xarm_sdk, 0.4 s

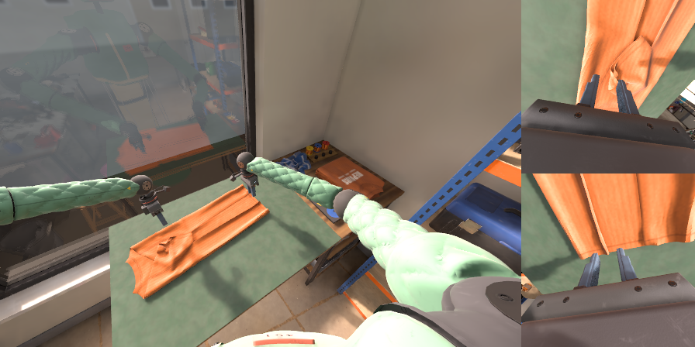R 810 -102 96, -18 -9 -98, 90 39 -20, 31. L 713 347 104, -29 -16 -94, -81 -48 33, 31. Base. Head -12 43. Camera 148 -12 879, 71 -15 -69, -20 -98 0
right.set_servo_cartesian([810.2, -102.5, 96.1, -168.3, 0.5, 113.9])
right.set_gripper_position(236)
left.set_servo_cartesian([712.5, 346.6, 103.9, 160.5, 0.4, -59.8])
left.set_gripper_position(241)
base.move(0.0, 0.0, 0.0)
head.move(-11.6, 43.0)

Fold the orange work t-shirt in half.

right.set_servo_cartesian([799.0, -111.2, 99.3, -168.9, 1.0, 104.5])
right.set_gripper_position(252)
left.set_servo_cartesian([748.0, 279.4, 113.1, 162.7, 1.9, -50.4])
left.set_gripper_position(276)
head.move(-11.7, 43.0)
